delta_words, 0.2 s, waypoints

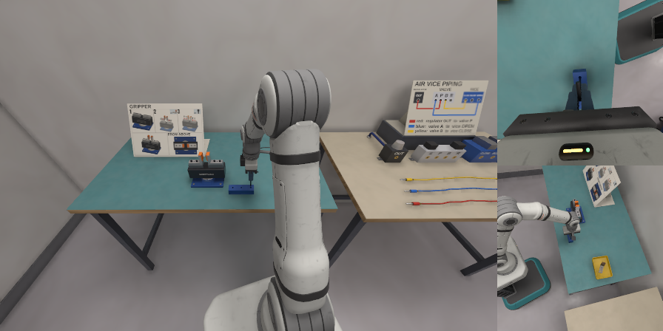R 10 568 567, 0 100 0, -1 0 -100, 4. Base. Head -17 41. Camera 669, 0 66 75, 100 0 0

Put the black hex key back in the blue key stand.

R down 10 tipaway 0 close 4 B500500500 E500500
